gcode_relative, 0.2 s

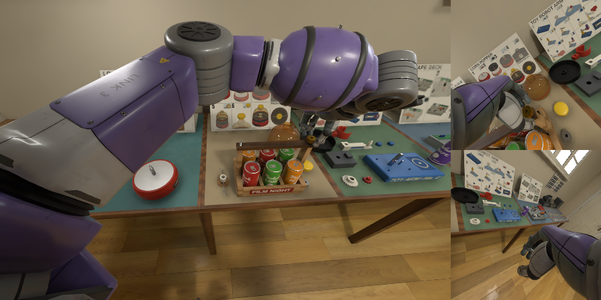R 408 -400 268, 0 0 -100, 94 -34 0, 22, tips 15 28 125, 23 65 125, 6 65 125, -10 40 66. L 605 -17 198, 0 -1 -100, -83 -56 0, 33, tips 15 -23 124, 24 -70 125, 6 -71 126, -10 -40 66. Base. Head 29 44. Camera 174 40 482, 63 35 -69, 49 -87 0

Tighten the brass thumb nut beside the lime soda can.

T2 G91 G1 X0.1 Y-0.1 Z0.6 A0.1 B0.0 C20.8 S32.9
